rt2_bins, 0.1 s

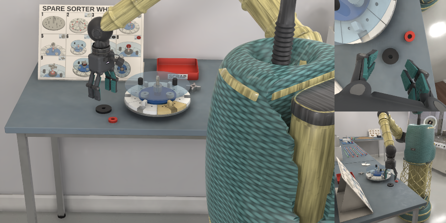R 821 18 76, 0 0 -100, -25 97 0, 72. Base. Camera -723 931 958, 69 -54 -47, -61 -79 2

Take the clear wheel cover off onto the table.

0 126 123 145 127 128 107 91 128 128 128
